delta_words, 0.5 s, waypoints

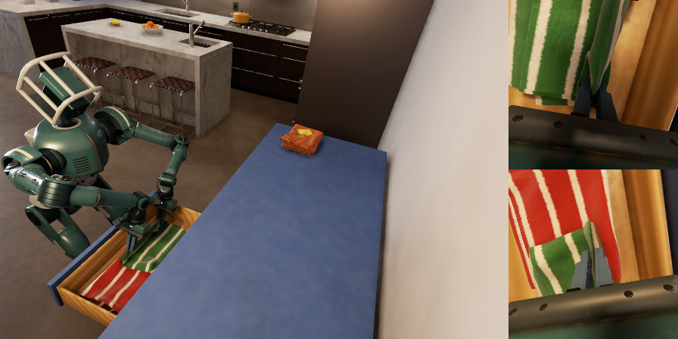R -400 996 808, -18 93 -33, -93 -5 37, 7. L -331 1021 985, -16 94 -29, -93 -5 37, 10. Base. Camera 1761, 6 57 82, 100 -10 0

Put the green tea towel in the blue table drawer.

R left 9 up 1 away 4 tipaway 1 tipleft 2 open 23 L left 10 up 1 away 4 tipaway 1 tipleft 2 open 21
